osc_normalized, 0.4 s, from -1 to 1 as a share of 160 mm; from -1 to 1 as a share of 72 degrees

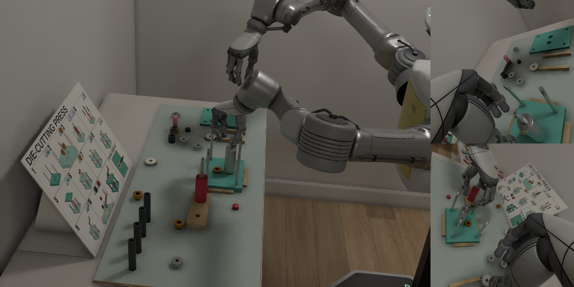R 595 -207 232, 1 0 -100, 64 77 1, 29, tips 15 28 135, 25 73 136, 7 74 135, -11 44 71. L 615 33 153, 2 -1 -100, -73 68 -2, 36, tips 14 -25 134, 25 -77 135, 7 -77 135, -11 -44 71. Base. Camera 561 1412 958, 6 -86 -51, -99 -10 5

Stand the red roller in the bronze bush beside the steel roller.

[0.001, 0.002, 0.000, 0.000, 0.000, 0.000, 0.43, 0.000, 0.000, 0.000, 0.000, 0.000, 0.000, 0.000, 0.000, 0.000, 0.000, 0.000, 0.000, 0.211, 0.461, 0.044, 0.004, 0.005, -0.139, 0.21, -0.003, 0.010, 0.000, 0.000, -0.010, 0.000, 0.000, -0.010, 0.000, 0.000, 0.000, 0.000, 0.000, 0.000, 0.000]
